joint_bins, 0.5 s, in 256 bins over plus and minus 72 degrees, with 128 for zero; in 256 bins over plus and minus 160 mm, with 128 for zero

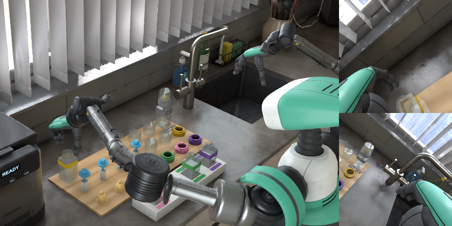R joints 137 81 -95 112 -91 87 -149, 463 -347 254, 0 0 -100, 100 0 0, 96, tips 15 -12 123, 21 106 124, 4 106 125, -13 107 122, -28 104 102. L joints 115 41 -103 63 87 -60 24, 701 290 140, 0 1 -100, -100 -1 0, 63, tips 15 -8 124, 24 -85 125, 6 -86 125, -10 -41 66, -21 -39 59. Torso joints 232. Base. Camera -423 1208 1131, 53 -67 -51, -76 -65 7

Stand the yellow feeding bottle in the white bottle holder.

128 128 128 128 128 128 128 255 128 128 128 128 128 128 128 128 128 128 128 128 128 128 128 121 130 127 131 123 135 132 139 128 123 128 128 132 128 128 132 128 128 128 128 128 128 128 128 128 128 128
